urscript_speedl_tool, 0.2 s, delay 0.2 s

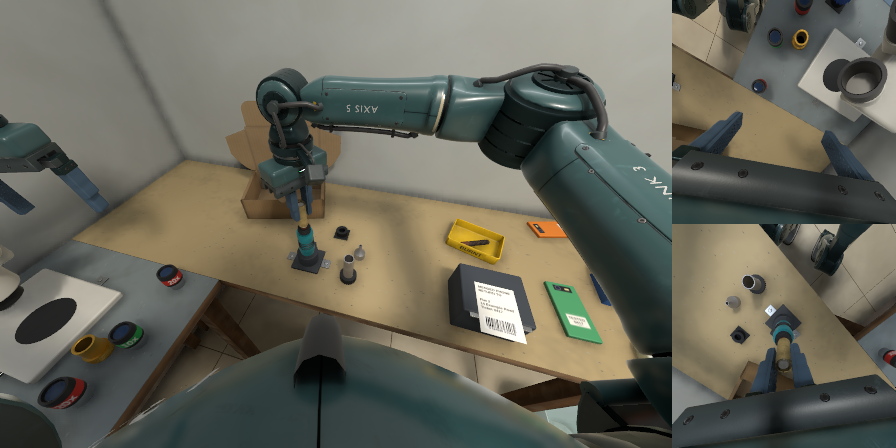R -71 308 337, 0 100 -1, -73 -1 -68, 19. L -449 238 276, 0 100 0, -100 0 -5, 110. Base. Head -3 46. Camera 481, 0 72 70, 100 0 0

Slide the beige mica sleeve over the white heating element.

speedl(in_tool([0.000, 0.000, 0.000, 0.00, 0.00, 0.00]), a=5) # right
rq_move(216) # right
speedl(in_tool([0.000, 0.000, 0.000, 0.00, 0.00, 0.00]), a=5) # left
rq_move(0) # left
set_base([0.000, 0.000, 0.00])
set_head([0.00, 0.00])
